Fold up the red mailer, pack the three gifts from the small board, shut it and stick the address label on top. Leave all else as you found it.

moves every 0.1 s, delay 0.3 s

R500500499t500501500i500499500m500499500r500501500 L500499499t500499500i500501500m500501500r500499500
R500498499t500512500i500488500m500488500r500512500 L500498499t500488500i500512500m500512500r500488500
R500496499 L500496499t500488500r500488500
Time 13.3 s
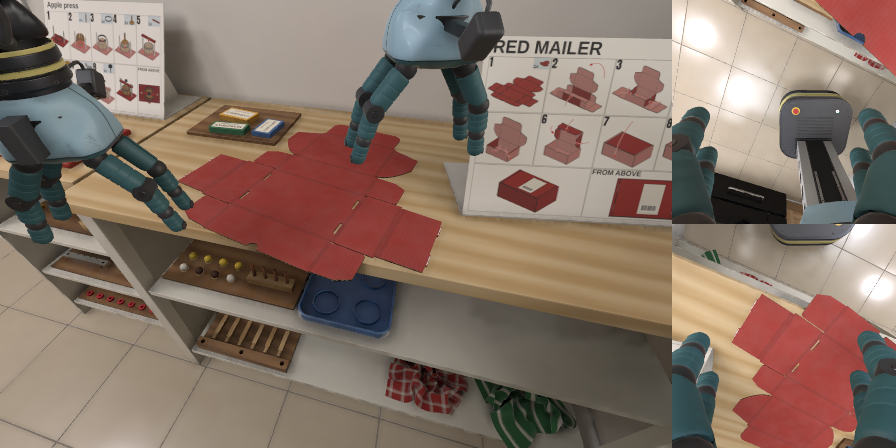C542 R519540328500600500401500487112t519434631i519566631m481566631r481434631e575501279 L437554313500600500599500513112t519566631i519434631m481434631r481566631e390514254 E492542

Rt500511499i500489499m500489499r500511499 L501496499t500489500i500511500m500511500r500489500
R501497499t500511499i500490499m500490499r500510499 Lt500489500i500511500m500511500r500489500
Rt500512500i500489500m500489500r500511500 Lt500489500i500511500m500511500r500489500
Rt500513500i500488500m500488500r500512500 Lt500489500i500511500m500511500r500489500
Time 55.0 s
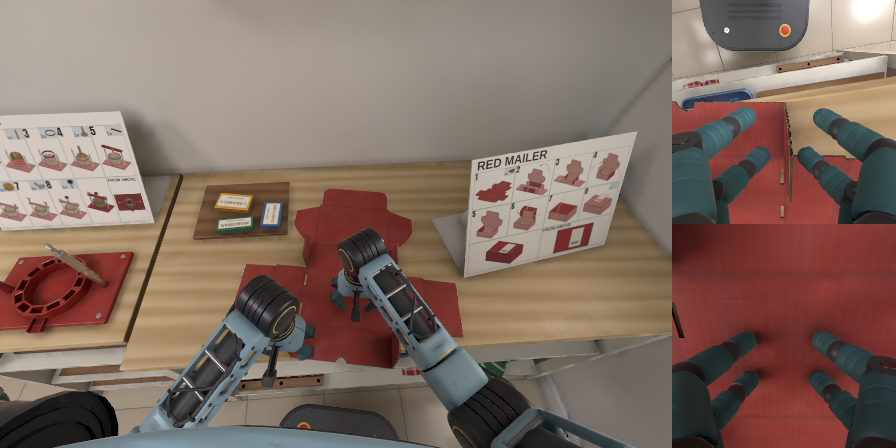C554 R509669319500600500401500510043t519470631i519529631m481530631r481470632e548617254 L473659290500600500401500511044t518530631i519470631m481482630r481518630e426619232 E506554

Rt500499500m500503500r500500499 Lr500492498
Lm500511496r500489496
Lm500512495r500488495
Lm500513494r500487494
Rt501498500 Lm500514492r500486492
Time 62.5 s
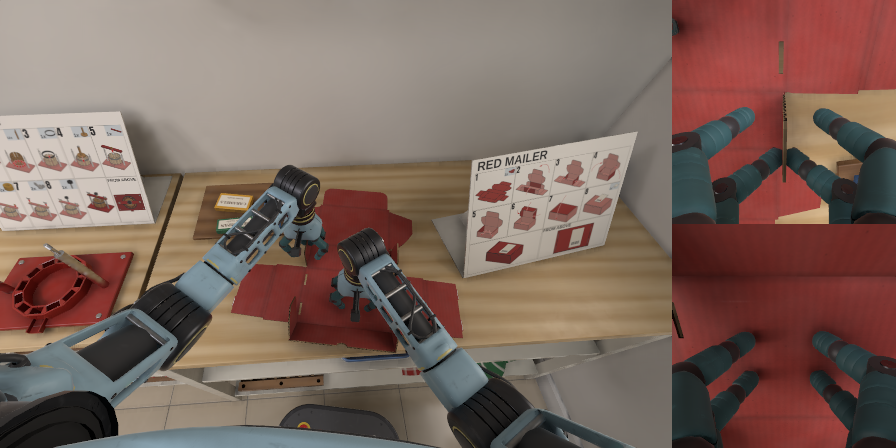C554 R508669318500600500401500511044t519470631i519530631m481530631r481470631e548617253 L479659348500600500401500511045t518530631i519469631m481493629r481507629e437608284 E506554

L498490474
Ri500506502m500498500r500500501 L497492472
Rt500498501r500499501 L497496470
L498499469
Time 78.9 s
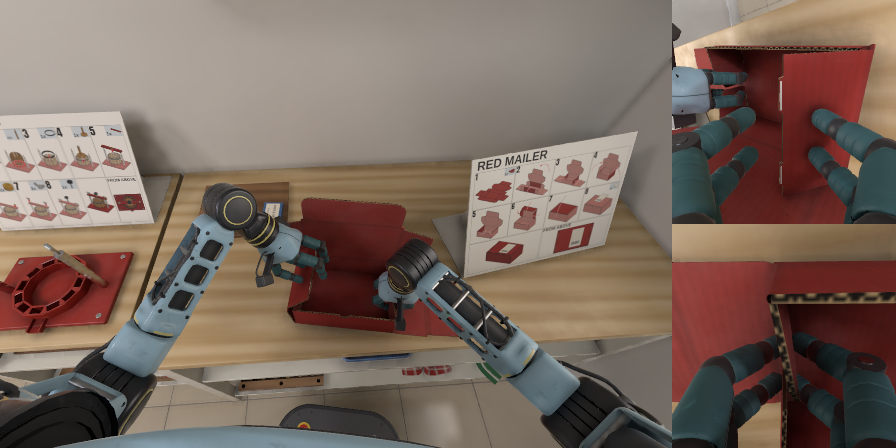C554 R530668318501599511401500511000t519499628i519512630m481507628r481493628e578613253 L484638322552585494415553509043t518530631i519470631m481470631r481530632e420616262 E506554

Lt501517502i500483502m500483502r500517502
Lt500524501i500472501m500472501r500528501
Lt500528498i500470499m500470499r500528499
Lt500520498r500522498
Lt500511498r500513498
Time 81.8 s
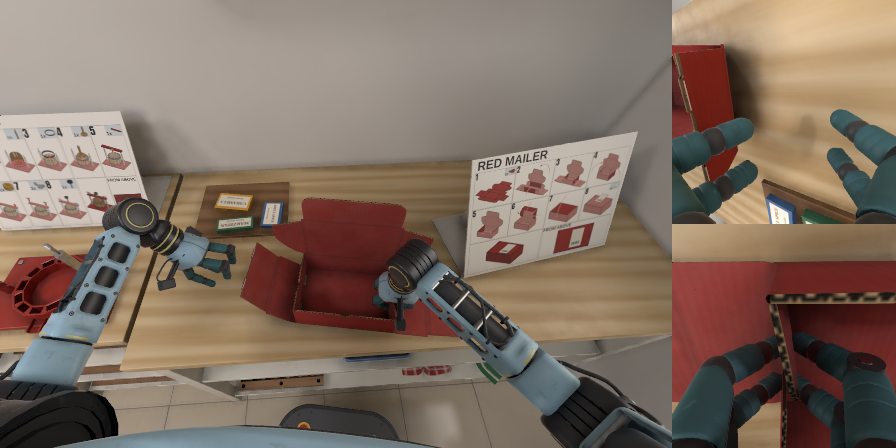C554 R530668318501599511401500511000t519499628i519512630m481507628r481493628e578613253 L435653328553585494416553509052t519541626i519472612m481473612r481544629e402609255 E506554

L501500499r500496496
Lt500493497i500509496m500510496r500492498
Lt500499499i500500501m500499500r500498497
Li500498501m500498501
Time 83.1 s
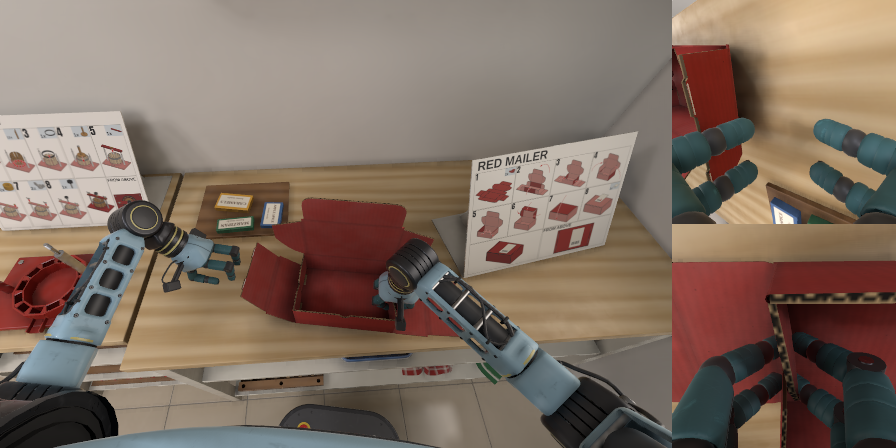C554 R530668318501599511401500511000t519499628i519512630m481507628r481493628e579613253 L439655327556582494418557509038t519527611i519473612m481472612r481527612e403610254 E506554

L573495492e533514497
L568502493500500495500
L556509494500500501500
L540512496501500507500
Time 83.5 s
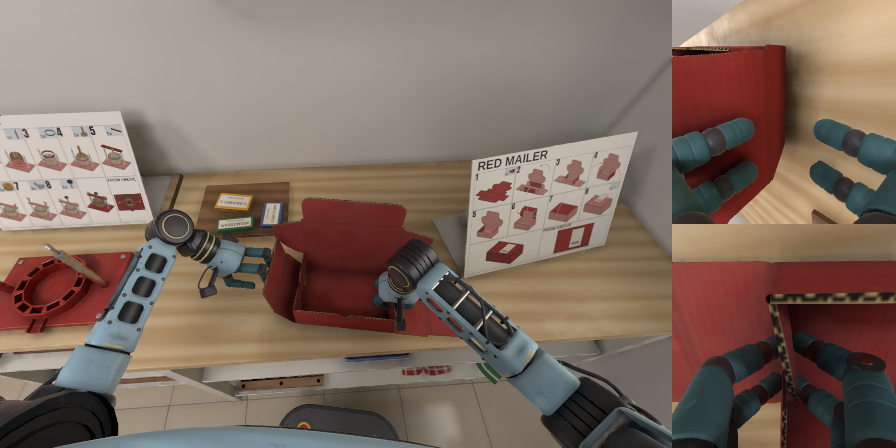C554 R530668318501599511401500511000t519499628i519512630m481507628r481493628e578613253 L460654325568573492428569508038t519527611i519473612m481473612r481527612e411614253 E506554

L525511497502500515500
L514510498503500521500
L508508498503500525500
L504508499503500527500m500498501
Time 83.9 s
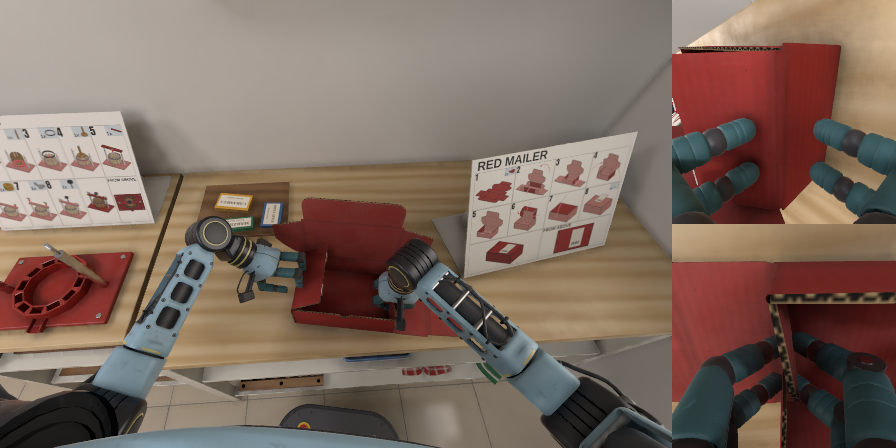C554 R530668318501599511401500511000t519499628i519512630m481507628r481493628e578613253 L477656323567574492427568508037t519527611i519474611m481474611r481527612e419617254 E506554

L503507500503500527500i500499501m500498501
L502507500503500527500m500498501
L502508500503500527500i500499501
L501510500503500527500m500499501
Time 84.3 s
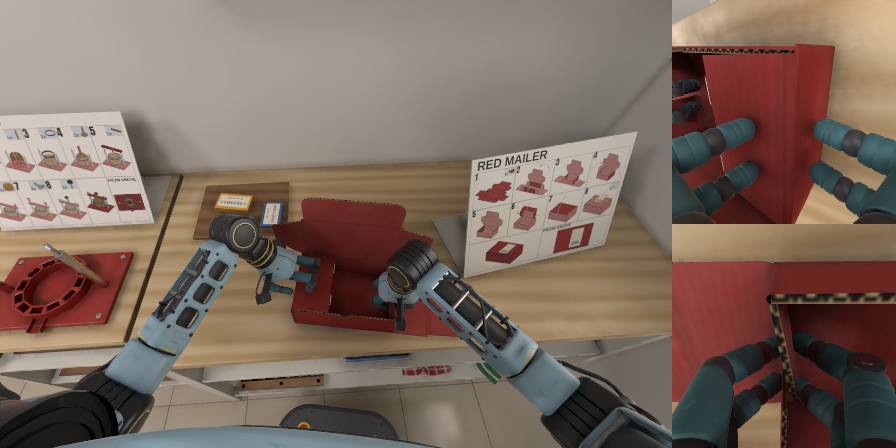C554 R530668318501599512401500511000t519499628i519512630m481507628r481493628e578613253 L479658323546588495412547510038t519527611i519473611m481473611r481527612e420617257 E506554

L500512500503500526500m500499501
L500513500503500524500i500499501
L499516500502499519500
L500519500i500499501
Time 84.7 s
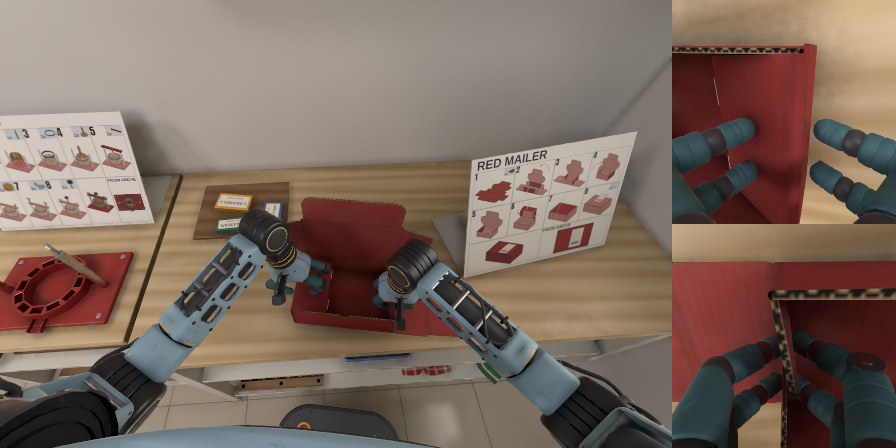C554 R530668318501599511401500511000t519499628i519512630m481507628r481493628e578613253 L479661323520598498403520511038t519527611i519473612m481472612r481527612e423617262 E506554

L500518500501500506500
Li500499501
Lm500501500
L499503500
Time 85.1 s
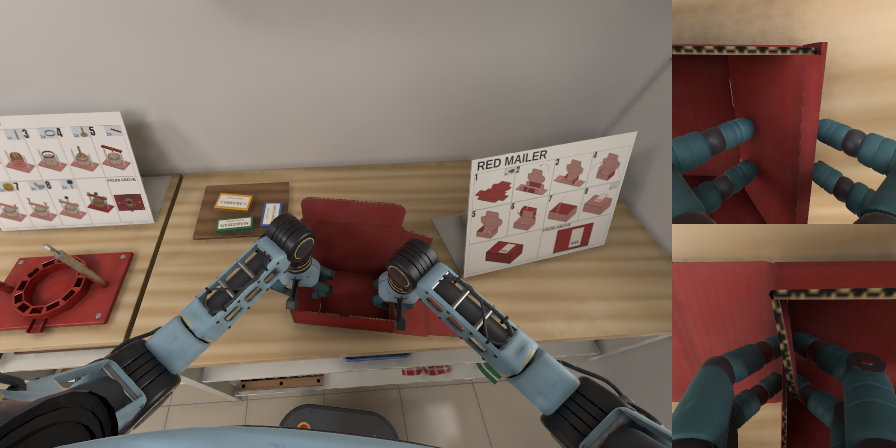C554 R530668318501599511401500511000t519499628i519512630m481507628r481493628e578613253 L478666323501600500401501511039t519527611i519472612m481472612r481527612e427616266 E506554

Lm500501499
hold
hold
hold
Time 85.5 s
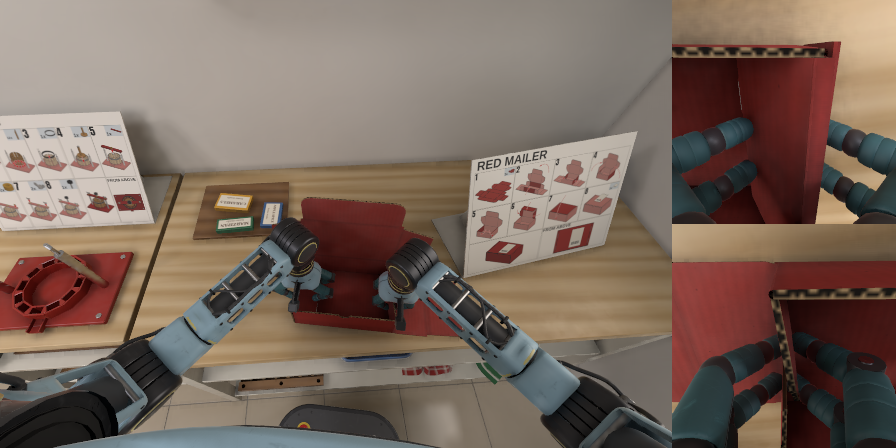C554 R530668318501599511401500511000t519499628i519512630m481507628r481493628e578613253 L478668323500600500401500511039t519527611i519472612m481472612r481527612e427616266 E506554

L498503500500500501500t500497498r500497498
L497505500
L495508501500500502500t500497498r500497498
L495509501500500502500t500497499r500497499
L495510501500500502500t500497500r500497499
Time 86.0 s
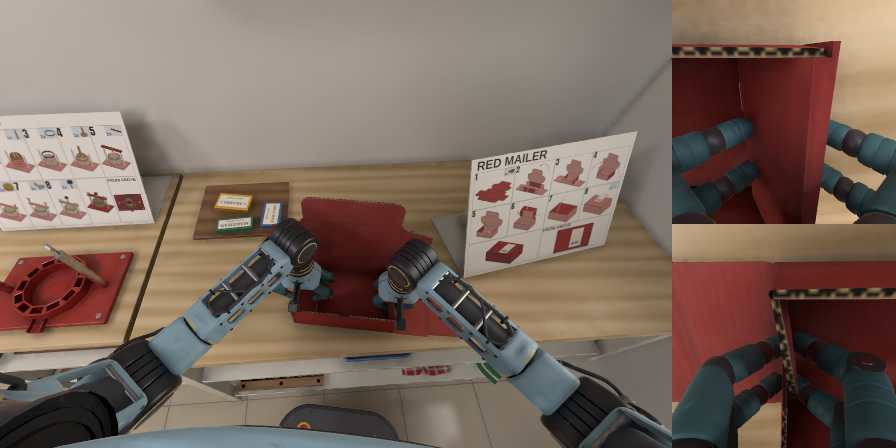C554 R530668318501599511401500511000t519499628i519512630m481507628r481493628e578613253 L478668323500600500401500511039t519527611i519472613m481473612r481527611e427616266 E506554

L496510500500500502500t500499499i500503499m500503499r500498499
L497510500t500495496i500511495m500511495r500492495
L498510500t500490493i500520489m500519489r500485490
L499510500t500488492i500522486m500521486r500482487
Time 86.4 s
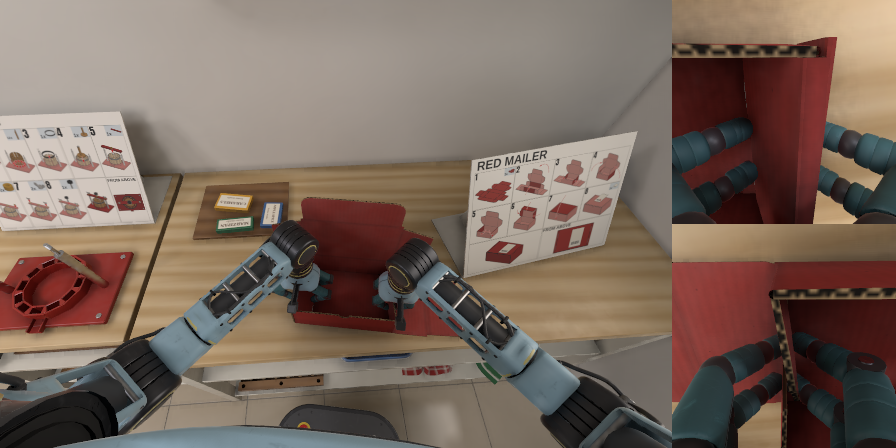C554 R530668318501599511401500511000t519499628i519512630m481507628r481493628e578613253 L477670323498600500401498511035t519522609i519471613m481473611r481523610e427616266 E506554

L500510500t500503502i500498500m500497502r500505504
L501510499i500490505m500489507r500510508
L501512499500500500500i500486507m500485508r500512508
Li500490504m500490504r500506503e504502496
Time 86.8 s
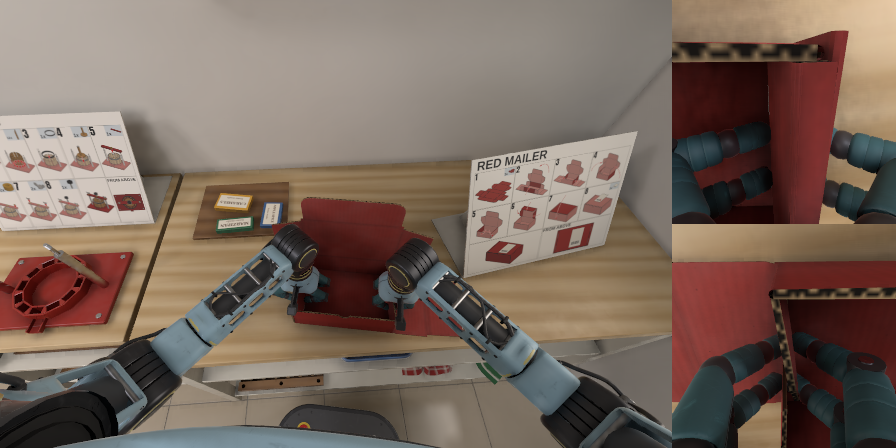C554 R530668318501599511401500511000t519499628i519512630m481507628r481493628e578613253 L476674323497600500401497511011t519515606i519488604m481488603r481513603e427616266 E506554

Li500493502m500498500r500501500
Lm500502499
Li500501500r500498499
Li500504499m500503499
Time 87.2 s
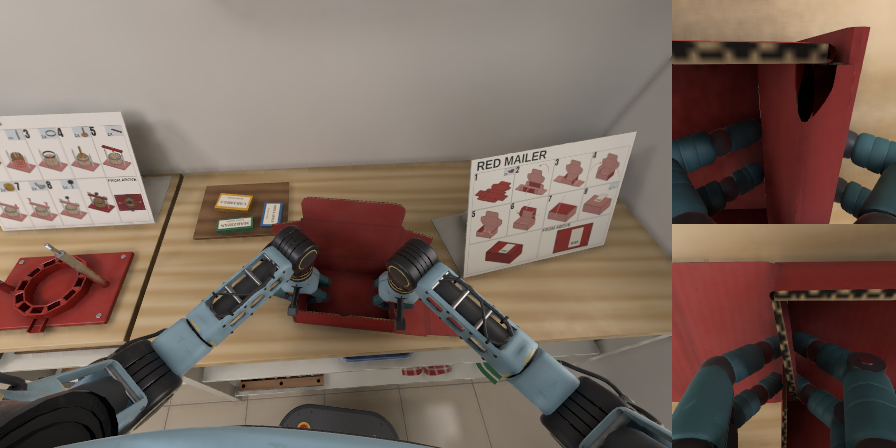C554 R530668318501599512401500511000t518499628i519512630m481507628r481493628e578614254 L476674324497600501401497511028t519521609i519477610m481477610r481523610e427616267 E506554

Lm500503499
Lt500495500i500504499m500501499r500495500
L498511499500500503500i500506499r500495500
L497512500500500505500t500495500r500495500
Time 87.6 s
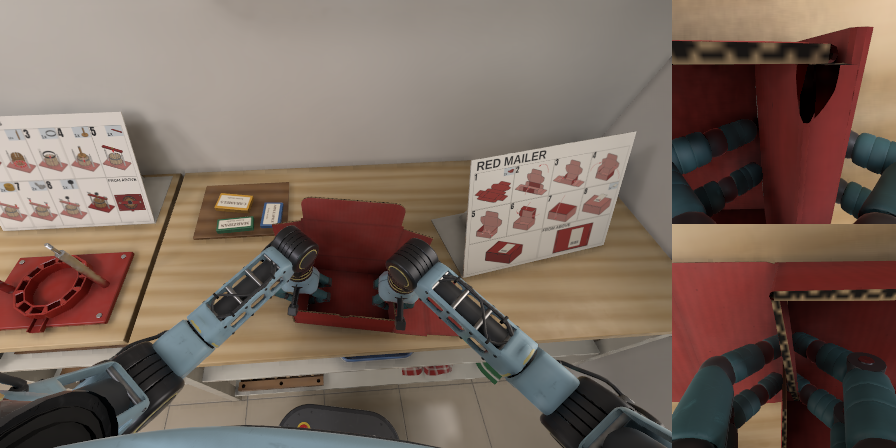C554 R530668318501599512401500511000t518499628i519512630m481507628r481493628e578614254 L476675324497600501401497511030t519521609i519475610m481477610r481521609e428617266 E506554

L496512500500500506500t500500499i500503498m500503498r500498498
L495513500500500507500t500497496i500508494m500510494r500493494
L494513500500500507500t500492494i500515489m500516490r500487490
L492511500500500506500t500489491i500517487m500518487r500483486
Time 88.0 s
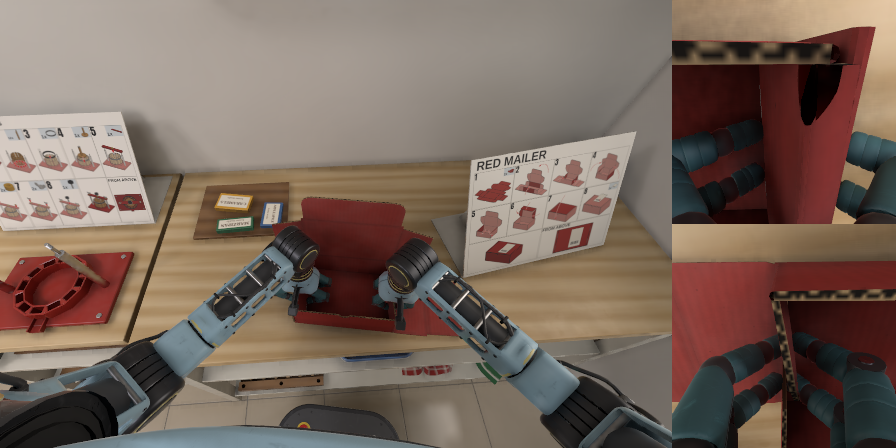C554 R530668318501599512401500511000t518499628i519512630m481507628r481493628e578614254 L476675324496600501401496511020t519516609i519480610m481478609r481517609e428617266 E506554

L493510500500500504500t500491493i500513490m500513491r500485488
Lt500491495i500511494m500511495r500486491
Lt500494497i500505498m500505499r500490494
Lt500497499i500501502m500501502r500493497
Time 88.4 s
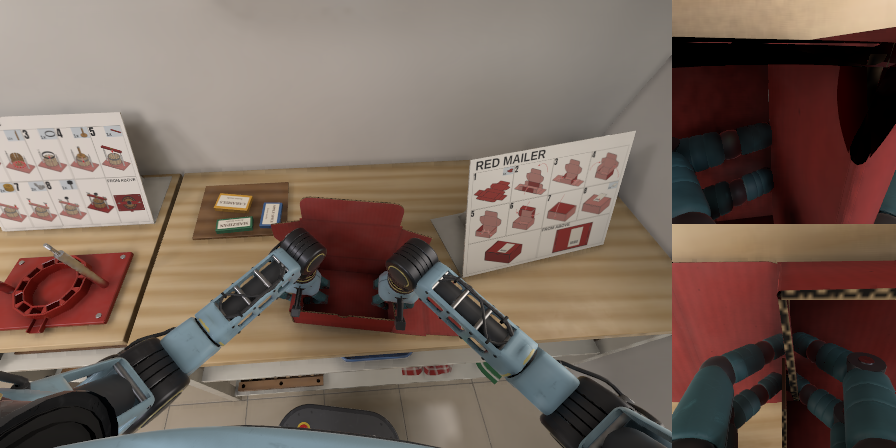C554 R529668318501599512401499511000t518499628i519512630m481507628r481493628e577614254 L475676324487599501401487510008t519513606i519489604m481489603r481512606e429616268 E506554

Lt500499500i500499503m500499503r500496499
Lt500500501i500497504m500497504r500498500
Lt500501501i500496504m500496504r500499500
Lt500501501i500495503m500495503r500500501
Li500497502m500497502r500500501
L496510500500500498500i500499501m500499501r500499500
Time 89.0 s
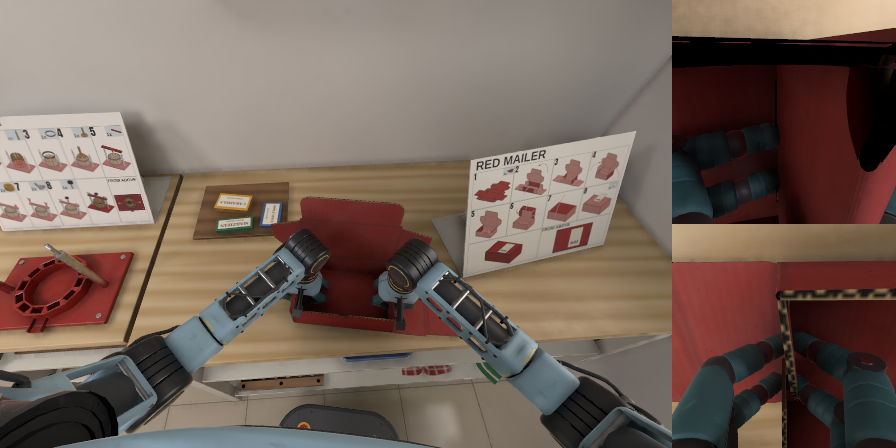C554 R530668318501599512401499511000t518499628i519512630m481507628r481493628e577614254 L474676324484599502402484510006t519512607i519490605m481490605r481512606e430616268 E506554

L495511500500500499500t500500499i500499500m500499500r500500499
L494512500500500500500t500502499i500497500m500497500r500503499
L493513500499500501500t500504499i500496501m500496501r500504499
Lt500503500r500503500
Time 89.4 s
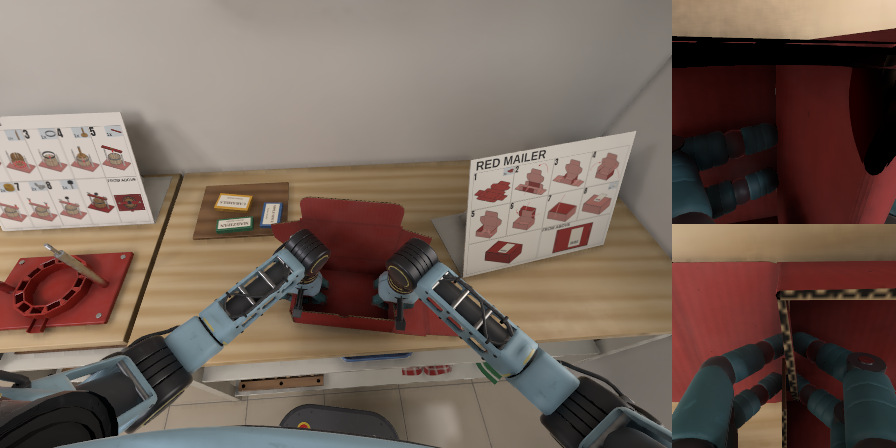C554 R529668318501599512401499511000t518499628i519512630m481507628r481493628e577614254 L474676324484599502402484510008t519513607i519489604m481489604r481513607e430616268 E506554

Li500496503m500496503
Li500496503m500496503
Li500495504m500495504
Li500494505m500494505
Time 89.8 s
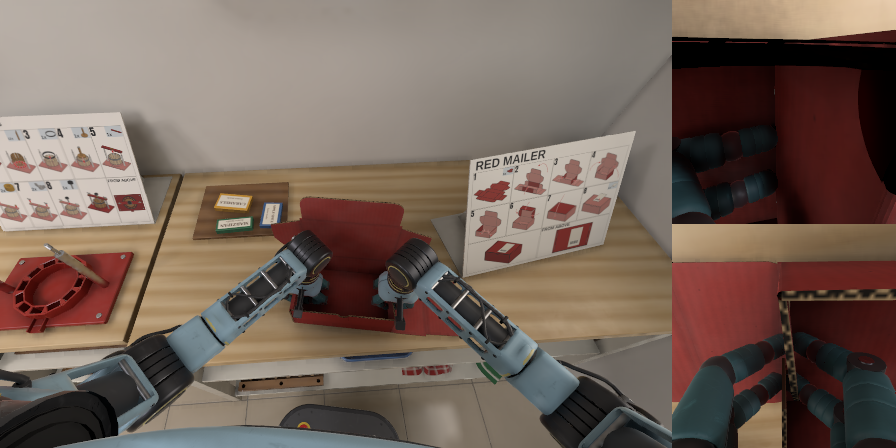C554 R529668318501599512401499511000t518499628i519512630m481507628r481493628e577614254 L474676324481598502402481510012t519517607i519488602m481488602r481516607e431616269 E506554

hold
Li500493506m500493506
hold
Lt500497502i500491508m500496508r500498502
L495513500499500497500t500499501i500498505m500498505r500497500
L496515500499500496500t500495496i500505500m500505500r500490494
Lt500491492i500511495m500511495r500485488
Lt500493494i500509496m500509496r500488490
Lt500494497i500506499m500506499r500490494
Lt500497499i500502502m500502502r500494497
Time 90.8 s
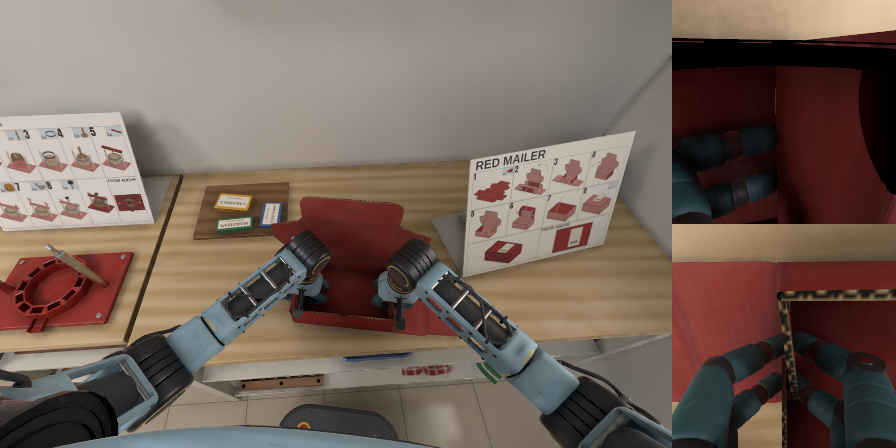C554 R529668318501599512401499511000t518499628i519512630m481507628r481493628e577614254 L474677324483598503402482510009t519514607i519489602m481489603r481513606e430616269 E506554

Lt500498500i500500503m500500502r500495498
Lt500499500i500499504m500499503r500497499
Lt500500501i500498504m500498504r500498499
Li500497505m500497505r500499500
Li500498503m500498503r500499500
L493515500499500500500i500499501m500499501r500499500
L492515500499500501500t500501500i500499500m500499500r500501500
L491515500499500502500t500503500i500497501m500497501r500503500
L491515500499500503500t500505500i500495501m500495501r500505500
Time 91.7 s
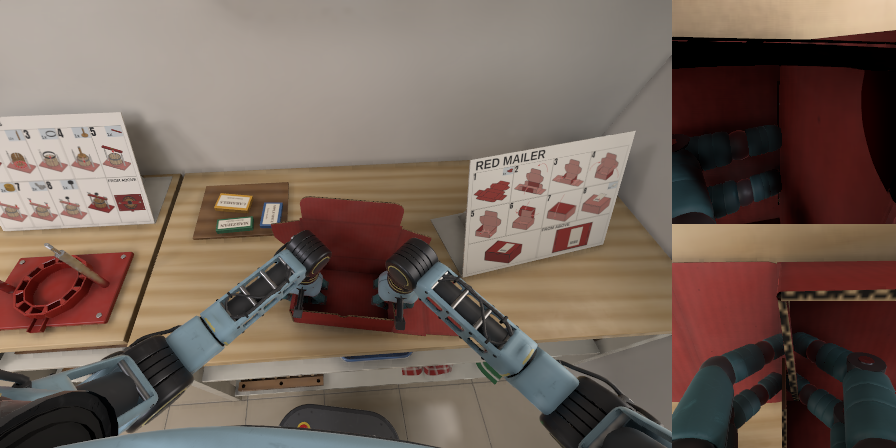C554 R529668319501599512401499511000t518499628i519512630m481507628r481493628e577614254 L474677324483599503402483510005t519513607i519492602m481492603r481513607e430616269 E506554

Lt500511501i500486505m500486505r500510501
Li500482507m500482507
Lt500505501i500479508m500479508r500506501
Lt500502501i500476509m500477509r500503501
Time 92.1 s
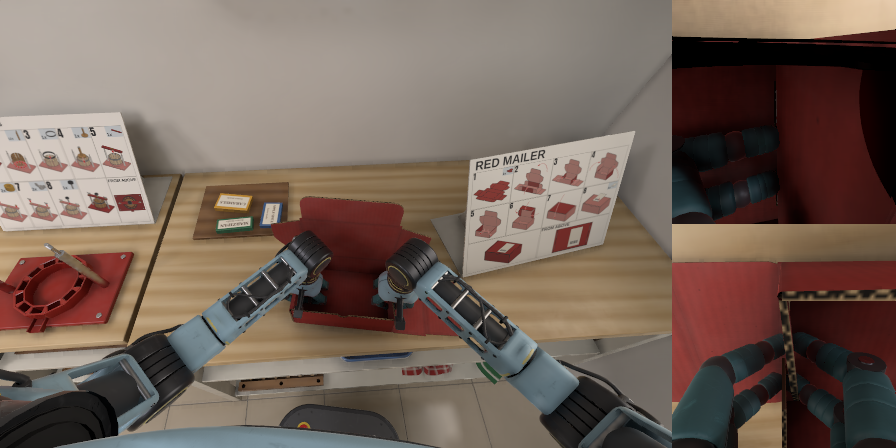C554 R529668319501599512401499511000t518499628i519512630m481507628r481493628e577614254 L474677324480598503403480510011t519517607i519490602m481490602r481517607e431616269 E506554

Li500474509m500475509
Li500472510m500473510r500501501
Li500470510m500471510
Li500469510m500470510
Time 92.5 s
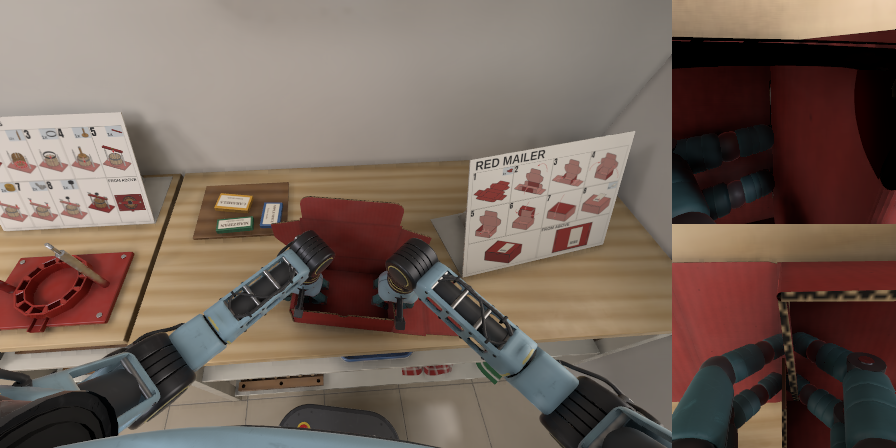C554 R529668319501599512401499511000t518499628i519512630m481507628r481493628e577614254 L473676325478597503403478510022t519525609i519486603m481486603r481524609e431616270 E506554

Li500467509m500469509
Li500466509m500468509
R499501503 L499502503500500500500t500499500i500466510m500468510
Li500466510m500468510
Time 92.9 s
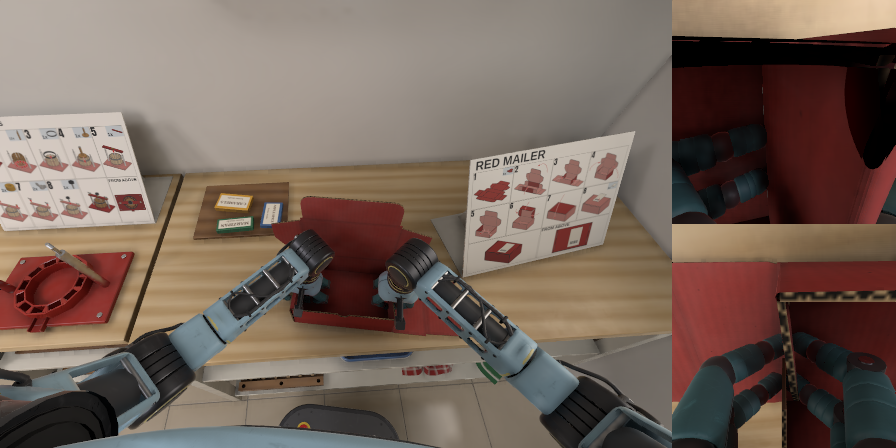C554 R530668319501599512401499511000t518499628i519512630m481507628r481493628e577614254 L473676325478598503403478510027t519525609i519482604m481481604r481524609e431616270 E506554

R499501503500500500500
R499502502 Li500469507m500471507
Li500471505
hold
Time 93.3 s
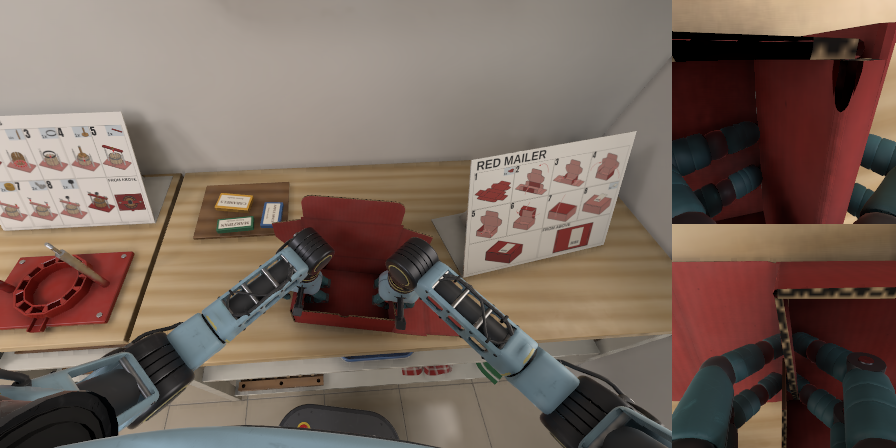C554 R530668319501599512401500511000t519499628i519512630m481507628r481493628e578613254 L473674325479598503403479510032t519524609i519476608m481476608r481524609e432616270 E506554

Li500473504m500475504
hold
Lt500494500i500486504m500492503r500494500
L501510500499500501500t500489500i500496501m500507500r500488500
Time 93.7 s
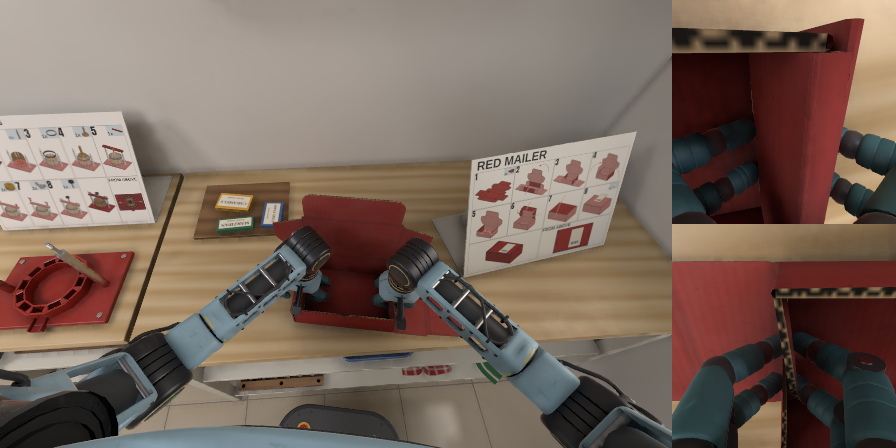C554 R530668319501599512401500511000t519499628i519512630m481507628r481492628e578613254 L474673325480598503403480511034t519524609i519474610m481474610r481524609e431616269 E506554

L502509500499500499500t500492500i500499500m500510499
L502508500499499498500t500495500i500499501m500511500r500495500
L501505500500499497500t500500499i500502500m500501499r500499498
L500504500500499498500t500496496i500508497m500504496r500494494
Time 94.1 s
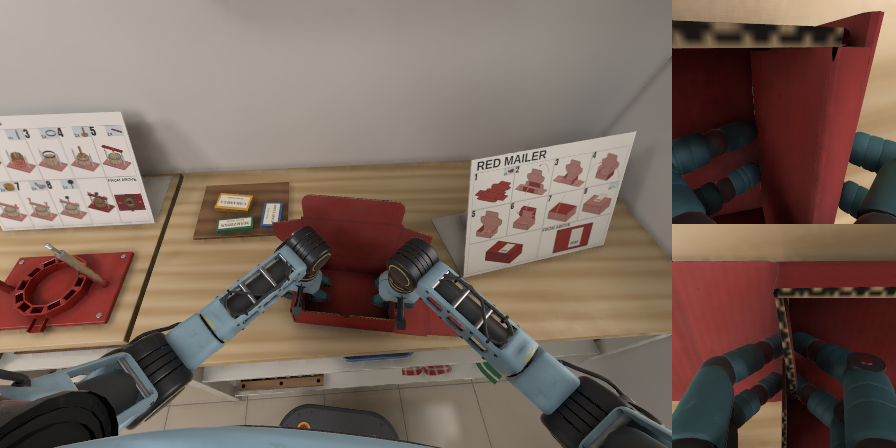C554 R530668318501599512401499511000t519499628i519512630m481507628r481493628e578613254 L474674325481598503403481511024t519516609i519476608m481477609r481517609e431616269 E506554

Lt500492493i500514493m500510492r500487489
Lt500489491i500517489m500515488r500484486
Lt500492494i500512492m500512491r500487489
Lt500491495i500508497m500508497r500486490
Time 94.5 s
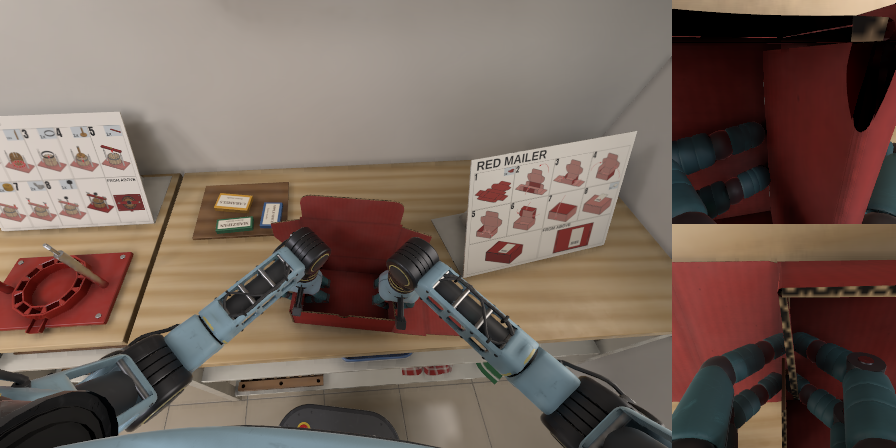C554 R530668318501599511401499511000t519499628i519512630m481507628r481493628e578613253 L475675324484599502402483511014t519512607i519482605m481484606r481512607e431616268 E506554

Lt500492497i500505500m500505500r500488493
Lt500494498i500503501m500503501r500490494
Lt500495498i500501501m500502501r500492495
Lt500497498i500500501m500501500r500495496
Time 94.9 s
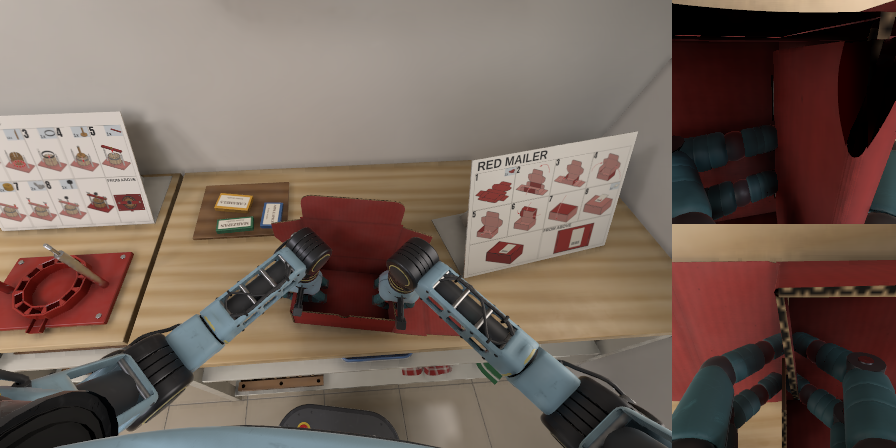C554 R530668318501599511401499511000t519499628i519512630m481507628r481493628e578613253 L474675324482598502402482510003t519509606i519490603m481490603r481509606e431616268 E506554

L501504499t500499499i500501500m500501500r500498499
L501505499500501498500t500501499i500499499m500499499r500501499
L501506499499501497500t500501499r500501499
L501507499i500499500
L500508499499500497500m500499500
L500508499t500499500
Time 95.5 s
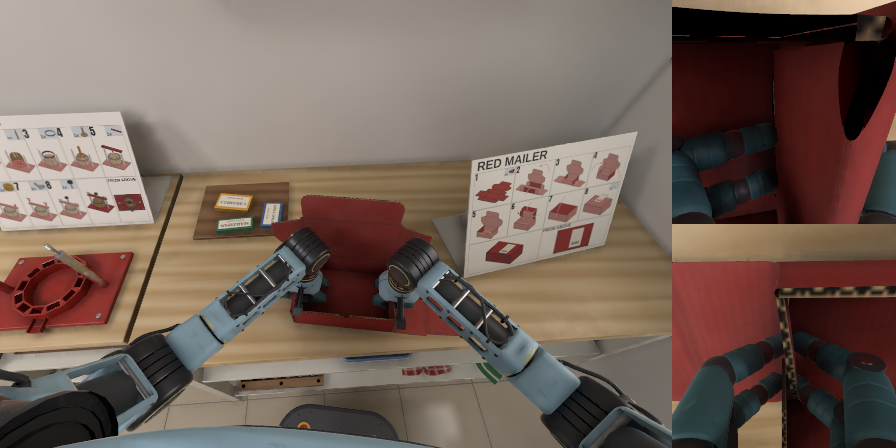C554 R530668318501599511401499511000t519499628i519512630m481507628r481493628e578613253 L475675324483598503402483510006t519511607i519489604m481489605r481511608e431616268 E506554

L500509499500500497500
L500510499m500502500r500498500
Lt500498500i500502500
L499509499499501498500r500497499
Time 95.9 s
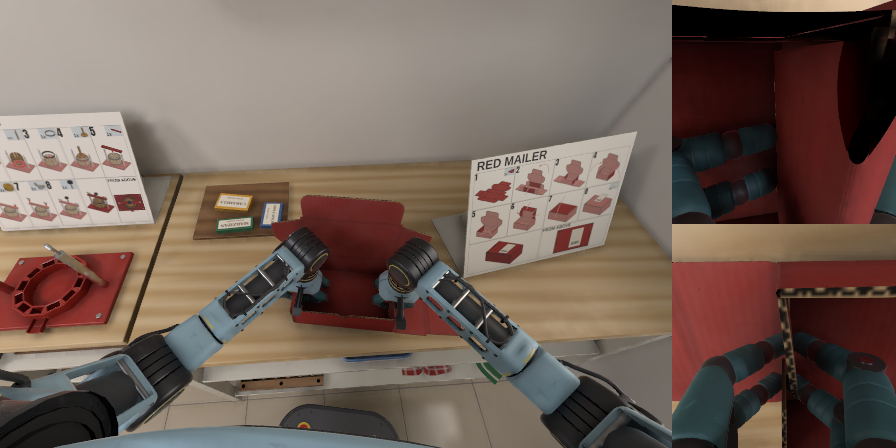C554 R530668318501599512401499511000t519499628i519512630m481507628r481493628e578613253 L475676324485599502402485511008t519512607i519488604m481488604r481513607e431616268 E506554

Lt500497499r500496499
Li500501500
Lr500495499
Lt500496498
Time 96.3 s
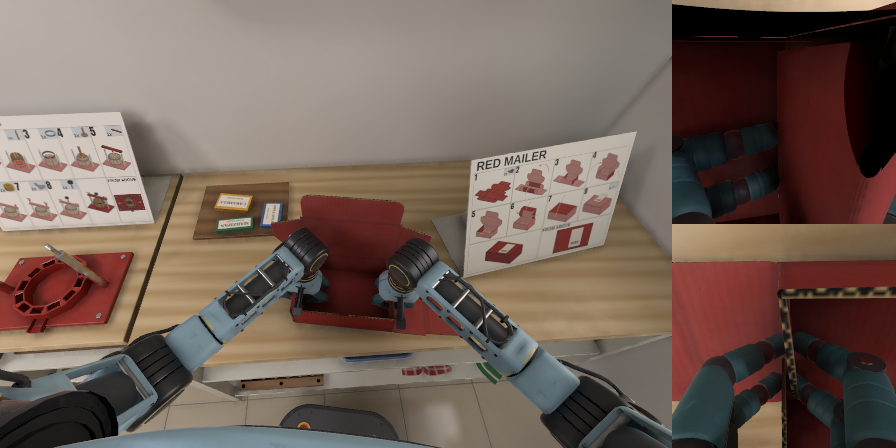C554 R530668318501599512401499511000t519499628i519512630m481507628r481493628e578613254 L475676324485599502402485511007t519513608i519489604m481489604r481513608e431616268 E506554

Lr500495498
Lt500496498i500501499
Lr500494497
L499509499500500499500t500495498
L498510499500500501500i500502500
L498511499500501502500
L498511499500501503500r500494498
Lt500496498m500500501r500494498
Lt500496498i500501500r500494498
